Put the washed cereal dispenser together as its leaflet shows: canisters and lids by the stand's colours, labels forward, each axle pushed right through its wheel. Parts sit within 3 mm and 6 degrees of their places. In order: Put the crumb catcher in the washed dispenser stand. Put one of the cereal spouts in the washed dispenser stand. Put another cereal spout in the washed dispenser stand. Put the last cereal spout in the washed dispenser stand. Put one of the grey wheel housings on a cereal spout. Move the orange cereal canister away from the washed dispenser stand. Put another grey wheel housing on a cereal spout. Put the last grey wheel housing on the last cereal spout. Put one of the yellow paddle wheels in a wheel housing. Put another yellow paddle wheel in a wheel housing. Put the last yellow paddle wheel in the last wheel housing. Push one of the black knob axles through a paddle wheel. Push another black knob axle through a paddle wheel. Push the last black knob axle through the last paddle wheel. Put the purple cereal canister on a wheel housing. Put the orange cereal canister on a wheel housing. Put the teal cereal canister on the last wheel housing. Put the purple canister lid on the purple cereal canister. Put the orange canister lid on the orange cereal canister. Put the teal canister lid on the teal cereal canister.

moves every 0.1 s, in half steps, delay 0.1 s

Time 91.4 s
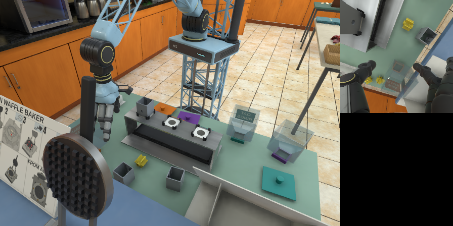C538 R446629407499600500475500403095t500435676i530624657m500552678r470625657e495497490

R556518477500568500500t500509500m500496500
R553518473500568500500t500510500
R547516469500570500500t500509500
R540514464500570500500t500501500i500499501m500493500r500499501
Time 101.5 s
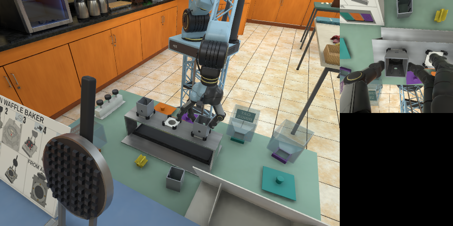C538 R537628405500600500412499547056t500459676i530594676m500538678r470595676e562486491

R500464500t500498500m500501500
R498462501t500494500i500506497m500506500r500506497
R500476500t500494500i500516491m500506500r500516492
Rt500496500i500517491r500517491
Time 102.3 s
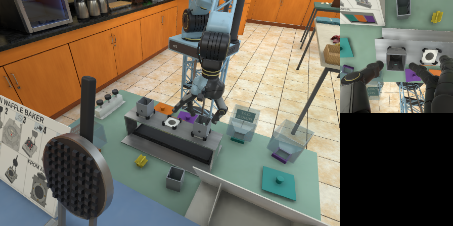C538 R537621405500600500412499547068t500454676i530617663m500544678r470618662e562483494

R473486460496498501500r500504496
R451508433492494502500i500503498
R431540413492492502500
R423568407492488502500r500501500
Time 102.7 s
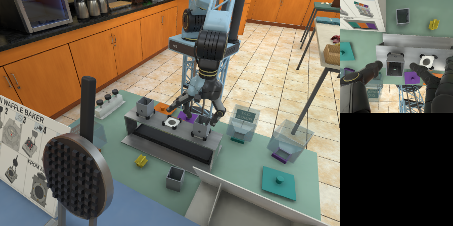C538 R530621395498600497411500545073t500450675i530624657m500547678r470624657e557489487

R424580409490486503500
R431586413490484503500
R436590418490486503500
R453586432490488503500
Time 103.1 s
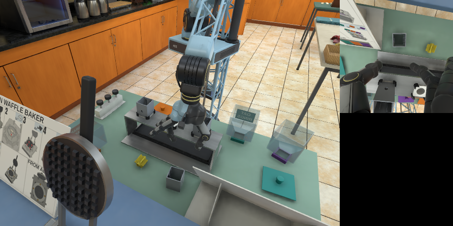C538 R515637376497600493407500536074t500450675i530625657m500547678r470625657e547508472

R469572453492490502500
R487548475494494502500
R493530489
R499516498
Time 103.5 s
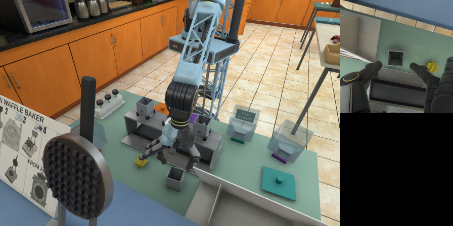C538 R509651367497599489405500530074t500450675i530625657m500547678r470625657e543518466

R501508502
hold
R502502499
hold
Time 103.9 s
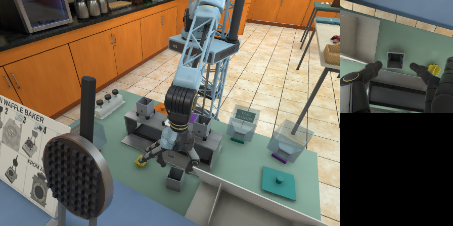C538 R509652367496599489405500530074t500450675i530625657m500547678r470625657e543518466

hold
hold
R502516499500502500500
R506532498500504500500
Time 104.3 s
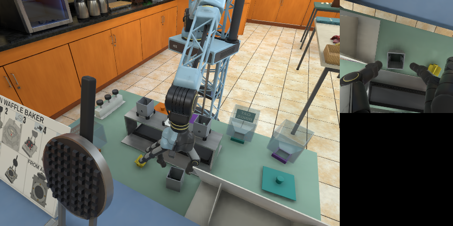C538 R509652367496599488405500530074t500450675i530625657m500547678r470625657e543519466

R506544498500504500500
R502542499t500502500m500498500
R500536500498502501500m500497499
R500532500t500507500i500497503m500490499r500498502
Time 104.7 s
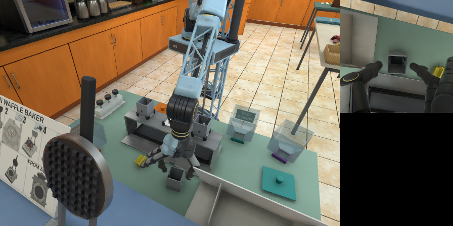C538 R510662367496599488406500533072t500451676i530625657m500546678r470625657e543525463

R501518502t500502500i500500499m500499500r500500499
R499506502i500500499
Ri500502498r500502498
Rr500503497
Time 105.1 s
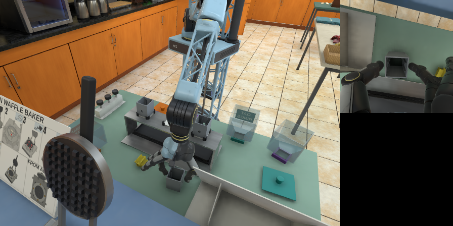C538 R510664367496599488406500533067t500454676i530623657m500544678r470621660e543526462

Rt500502500m500498500
Rt500505500m500494500
Rt500509500m500491500
Rt500511500m500495500
Rt500504500i500498502m500494499r500504497
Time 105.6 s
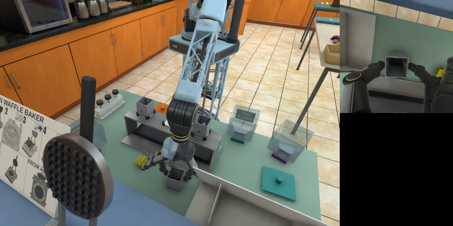C538 R510664367496599488406500533057t500459676i530625656m500538678r470620661e543526462

Rt500507499i500493506m500486497r500501499
Rt500511497i500493506m500477494r500496503
Rt500513497i500492506m500477494r500492506
R500496500t500516496i500492506m500477494r500492506
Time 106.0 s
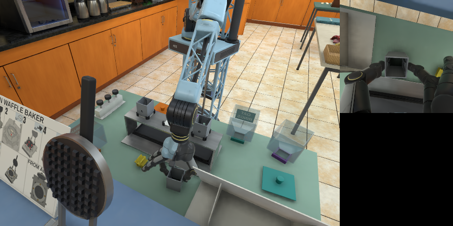C538 R510664367496599488406500533053t500461676i530618662m500536678r470618663e543526462

R501474502500496500500i500492506r500492506
R500448506502490499500i500492505r500492505
R497414519502476499500t500515497i500492505m500477494r500492505
R495396535504466499500i500492505r500492505
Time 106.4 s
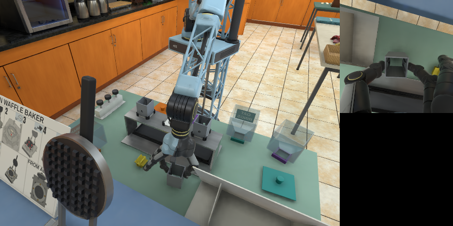C538 R510655369497599488403500525052t500461676i530608669m500536678r470608670e542519466

R495386549504456499500i500492505r500492505
R494390564505450497500i500492505r500492504
R494400578505444497500
R493410591503440497500
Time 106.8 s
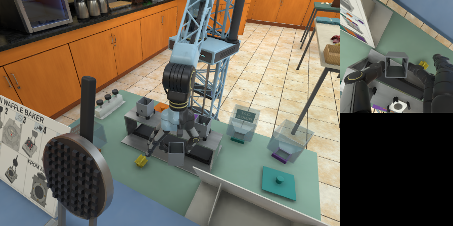C538 R509633381501599490400501491052t500461676i530599675m500536678r470598675e536498478

R496424599503436497500r500496501
R495440603503434495500
R491458604503434495500e458434574
R489472605501434496500e461444569
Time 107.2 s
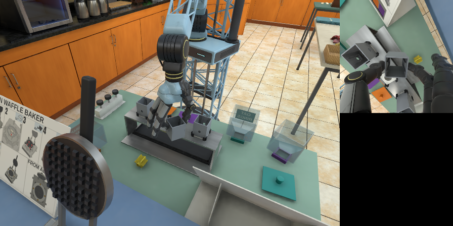C538 R508621399507599491412502453052t500461676i530598675m500536678r470594676e529484491

R492486600499434498500
R489496590498436499500
R489504567498448501500
R491508544498462501500
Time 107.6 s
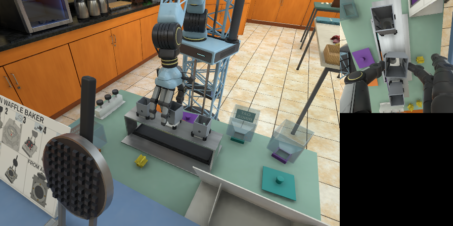C538 R506618418510599493442500419052t500461676i530598675m500536678r470594676e522473505

R497512519500478500500
R498514507
R500512500
R500510500502502499500
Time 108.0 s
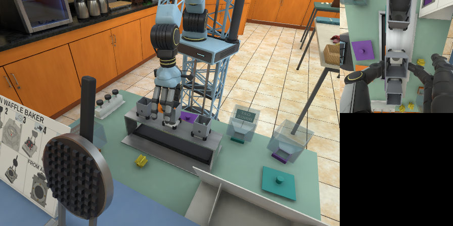C538 R505621422511599494454500411052t500461676i530598675m500536678r470594676e518473507

R500508500
R500506500
R500504500
hold
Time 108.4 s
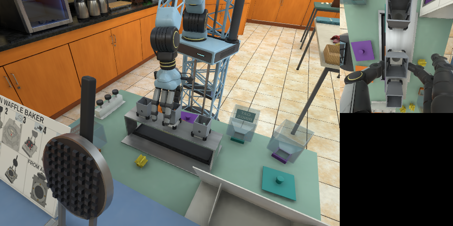C538 R505623421511599495453500412052t500461676i530598675m500536678r470594676e518473506

hold
R500502500
hold
hold
hold
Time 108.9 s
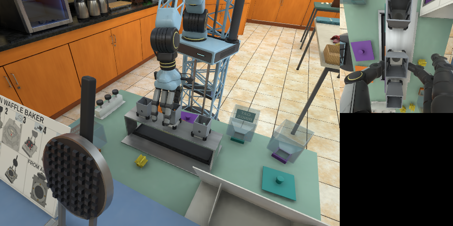C538 R505623421511599495453500412052t500461676i530598675m500536678r470594676e518474505

hold
R499502502498500501500
R499506502
R501508502
R500510500
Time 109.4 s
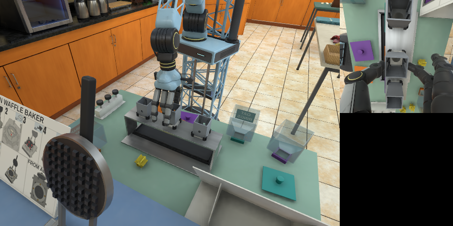C538 R505624422511599494453499412052t500461676i530598675m500536678r470594676e518474506

R500510500
R498510501
R500510500
R500510500
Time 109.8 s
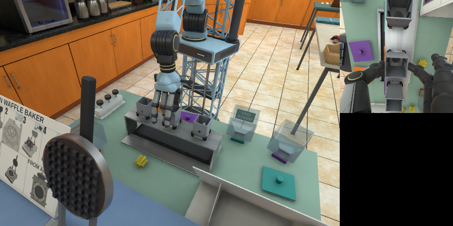C538 R505626422511599494453499412052t500461676i530598675m500536678r470594676e517474504

R501508502
R501508502
R500508500
R500508500
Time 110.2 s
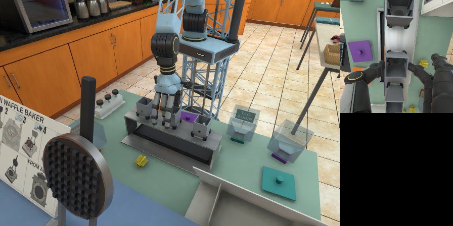C538 R505628422511599494453500412052t500461676i530598675m500536678r470594676e517475503

R500508500
R500500500
hold
hold
hold
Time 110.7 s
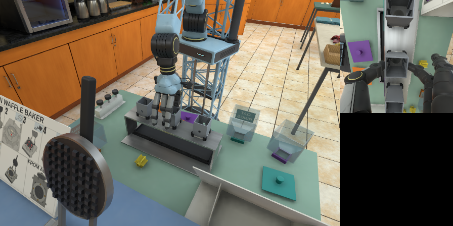C538 R505628422511599494453500412052t500461676i530598675m500536678r470594676e517475503

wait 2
Rt500510498m500485497
R500502500t500502500m500496500
Rt500499500m500501500
hold
R500490500t500499500
R498478501t500499500m500501500
R498464501t500496500i500502499m500503500r500502499
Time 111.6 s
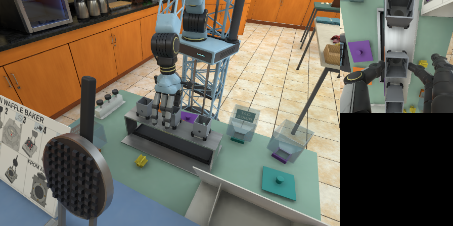C538 R505627422511599494453500412057t500459676i530598675m500539678r470594676e517475504

R500464500t500493500i500512493m500507500r500513494
R500476500t500494500i500515491m500506500r500520489
R500490500t500497500i500515490m500503500
Ri500513491r500515489
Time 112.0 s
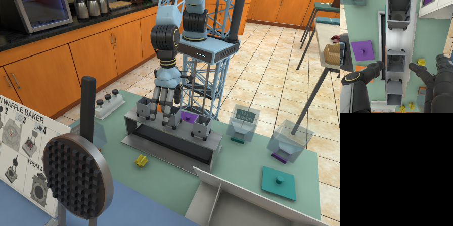C538 R505621422511599493453499412068t500454676i530610669m500544678r470609669e518472507

Ri500511491r500512491
R497498503t500502500i500509492m500498500r500510492
R479482514499504498500t500505500i500506495m500495500
R454468531501510498500t500509500m500492500r500503498
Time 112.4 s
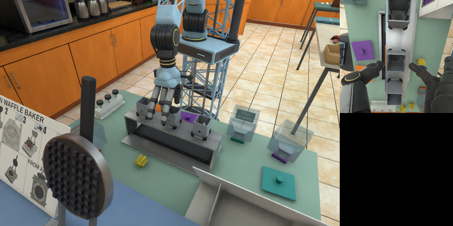C538 R505621422511599494453499412067t500454676i530622659m500544678r470623658e518472507

R423464552502516499500t500511500m500490500
R399474564502520501500t500512500m500488500
R386488570503522505500t500512500m500488500
R382500569503524512500t500512500m500488500
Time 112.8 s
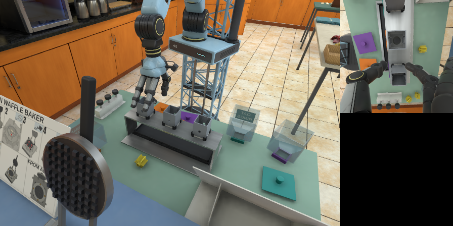C538 R488615433510599493443500418043t500465676i530625657m500532678r470625657e515468515

R385514566503524518500t500512500m500489500
R386524560504522522500t500512500m500489500
R383536558503522526500t500504499i500499501m500494498r500499501
R384544554502524531500t500501500i500499500m500499500r500499500
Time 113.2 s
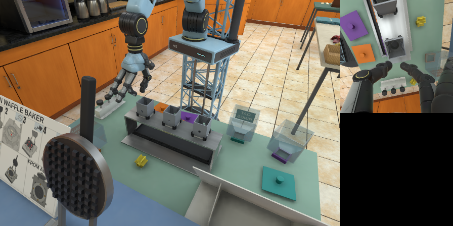C538 R461619447495600495429492430015t500479676i530625657m500518678r470625657e511468517

R387552549501524533500t500502500m500499500
R388556545501522533500t500503499m500497499
R387562541499522534500t500508497i500500499m500488496r500500499
R388566537499520534500t500502500i500505495m500499500r500505495
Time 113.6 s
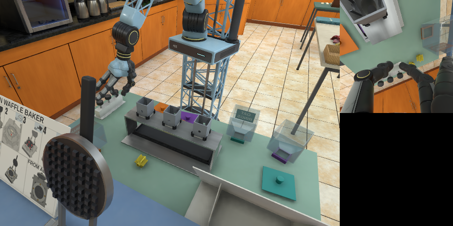C538 R437630457474596497421477443009t500482675i530618662m500514676r470619662e511474507

R390570532497520534500t500502500i500505495m500498500r500505495
R391572527496518532500t500506498i500503498m500492497r500503498
R395572524494516531500t500498501i500507494m500502501r500507494
R399572519493514527500t500502499i500504496m500497499r500504496
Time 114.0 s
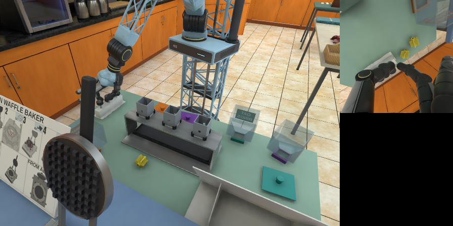C538 R417643463457590500420462453000t500486674i530619662m500509675r470619662e511486493

R416570510495512520500t500496502i500504496m500507503r500504496
R436562501495510514500
R462544496
R482524495t500499501m500502501
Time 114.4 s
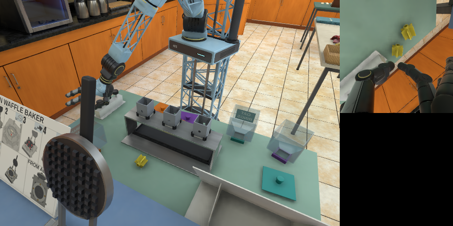C538 R400656465447585501421451462008t500483675i530624658m500514677r470624657e507504480

R495510495
R497506497
R498506499
R498506499
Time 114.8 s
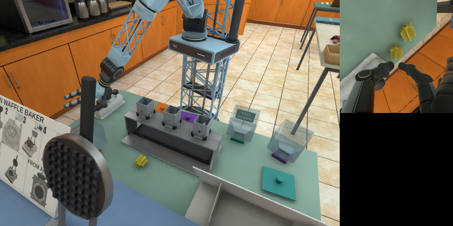C538 R399658464446584501422450462010t500482676i530624657m500515678r470624657e505508477

hold
R500504500
R500502500
hold
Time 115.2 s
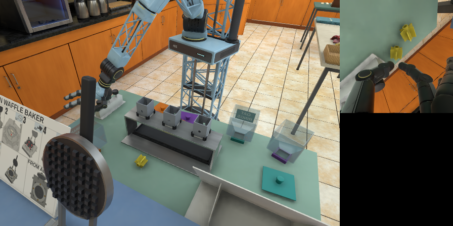C538 R398659464446584500422450462010t500482676i530624657m500515678r470624657e505509477

hold
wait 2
R494512500
R489526497499502502500
R484536494
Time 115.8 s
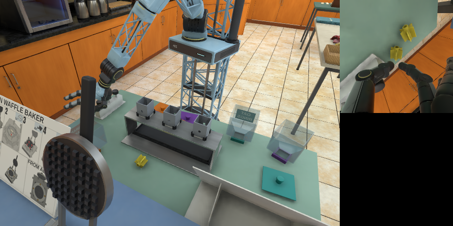C538 R398660464446584500422450462010t500482676i530624657m500515678r470624657e504510477

R485534490
R483528492
R488524495
hold
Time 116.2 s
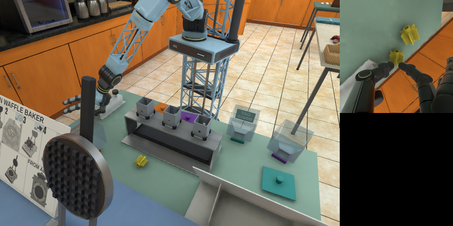C538 R395667462445584501422449463010t500482676i530624657m500515678r470624657e502517474

R498504501
hold
hold
Rt500502500m500499500
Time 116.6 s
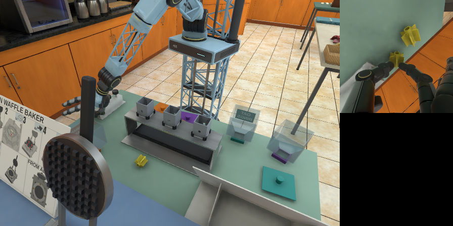C538 R394668462445584500422449463010t500482676i530624657m500515678r470624657e501518473

Rt500505500m500495500
Rt500505500
Rt500506500m500495500
Rt500502499m500498499
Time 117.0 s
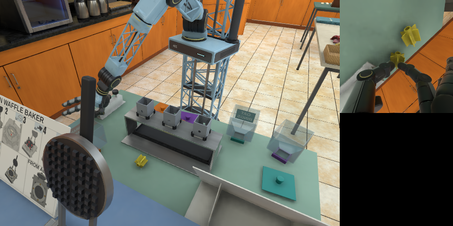C538 R394668462445584500422449463004t500485676i530624657m500512678r470624657e501518473

Rt500504498i500497503m500494497r500496503
Rt500504497i500493506m500492496r500493506
Rt500507497i500493506m500490496r500492506
Rt500507497i500492506m500490496r500492506
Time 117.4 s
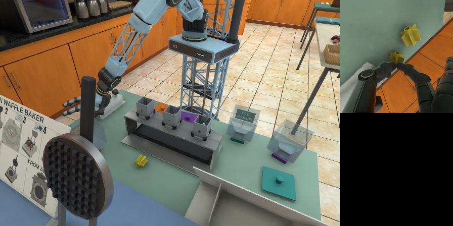C538 R394668462445584500422449463000t500488675i530622659m500510677r470621660e501518473

Rt500508497i500492506m500489496r500492506
Ri500492506r500492505
Ri500492505r500492505
Ri500492505m500489495r500492505
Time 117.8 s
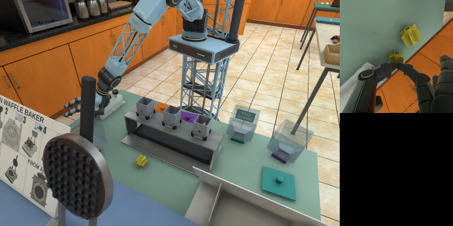C538 R394668462445584500422449463000t500489675i530612667m500509677r470611667e501518473

R500494500i500492505r500493504
R504472499499502496500i500492505r500493504
R510444497498506492500r500493504
R530416490498514484500
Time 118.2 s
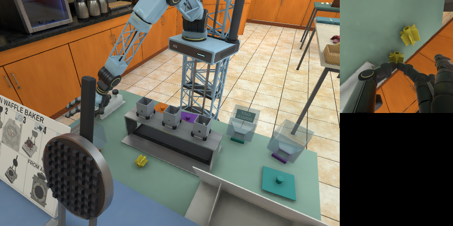C538 R394665462447584501421450464000t500489675i530601674m500509677r470601673e500513476

R555404481497520474500i500499500r500495502
R577398471496524470500
R587400470496528470500
R596406466498528471500i500497501
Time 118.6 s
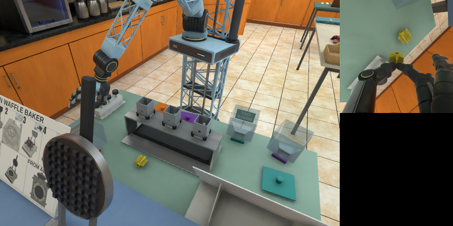C538 R407646458461592505410463477000t500489675i530599674m500509677r470595675e504494489

R600412463500528471500
R600414463501528475500
R602416462500528477500
R607420461501528479500
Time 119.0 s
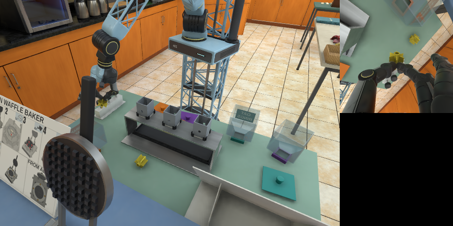C538 R424630452477597509403478494000t500489675i530597675m500509677r470595675e511485494

R607424461502530483500
R612430462501530487500
R616436462500532494500
R621448465499534498500
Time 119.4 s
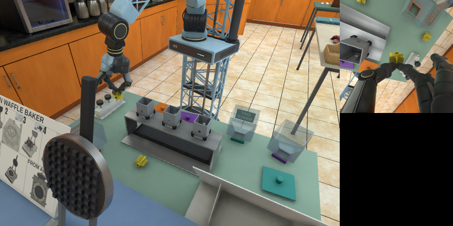C538 R450613444491599512402489516000t500489675i530596675m500509677r470595675e525475501

R624464467501536502500
R605492476499534502500
R579518485499528502500
R540528493501518502500
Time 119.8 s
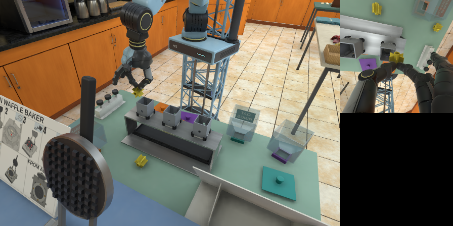C538 R473607438492599513409488540000t500489675i530596675m500509677r470595675e539473503

R514522496
R502514499
R499510502
R501510502
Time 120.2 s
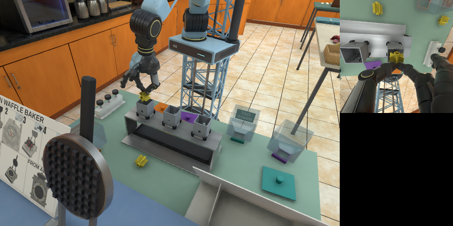C538 R476612438492599514411487545000t500489675i530596675m500509677r470595675e540475500

R500508500
R500506500
hold
R501502502
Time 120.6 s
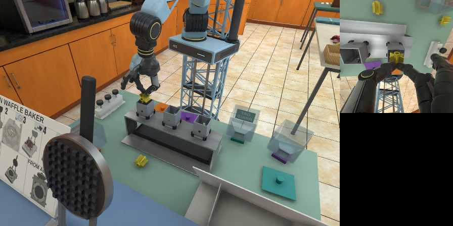C538 R476613438493599514411487545000t500489675i530596675m500509677r470595675e539475500

hold
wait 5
R498502499
R498506499499500502500
R498510499
